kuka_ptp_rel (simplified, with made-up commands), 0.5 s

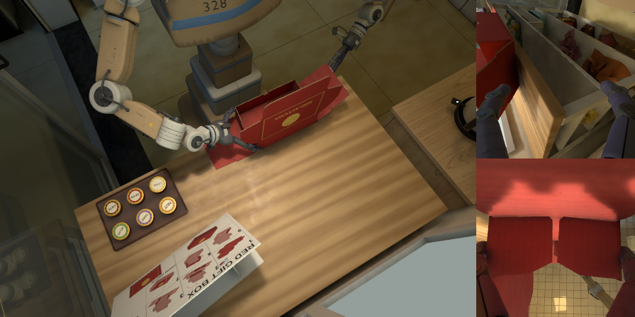R joints 52 43 -65 86 -52 21 -55, 401 -112 840, 1 85 -53, -100 1 1, 126, tips 0 -88 137, 0 85 139. L joints 40 79 -87 99 -8 33 40, 318 309 795, 30 -80 -52, -19 49 -85, 119, tips 0 67 146, 0 -68 147. Torso joints 473. Base. Camera 801 -361 1808, -31 16 -94, 48 88 -1

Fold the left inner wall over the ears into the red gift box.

L: PTP_REL {A1 12.11, A2 -0.64, A3 6.54, A4 12.42, A5 -18.26, A6 -9.72, A7 5.05}
L: GRIP(105.2)
L: SET_thumb({thumb_x 0.0, thumb_y -4.5, thumb_z 0.1})
L: SET_index({index_x 0.0, index_y 7.6, index_z 0.0})
